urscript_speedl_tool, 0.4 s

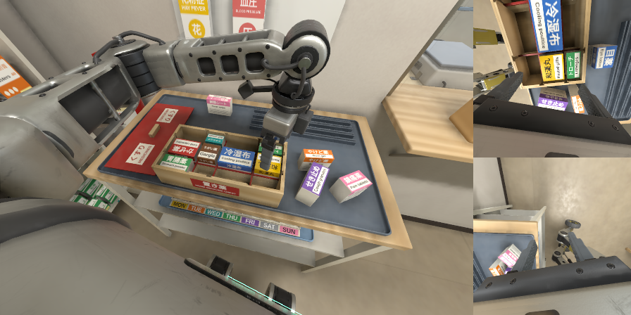R 420 252 14, 1 100 0, 3 0 -100, 62. L 96 307 271, 0 100 0, 55 0 84, 110. Base. Head 23 52. Camera 449, 0 79 62, 100 0 0

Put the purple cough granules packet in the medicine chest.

speedl(in_tool([0.000, 0.000, 0.000, 0.00, 0.00, 0.00]), a=5) # right
rq_move(112) # right
speedl(in_tool([-0.221, 0.049, 0.057, 0.00, 0.00, 0.00]), a=5) # left
rq_move(0) # left
set_base([0.000, 0.000, 0.000])
set_head([0.00, 0.00])
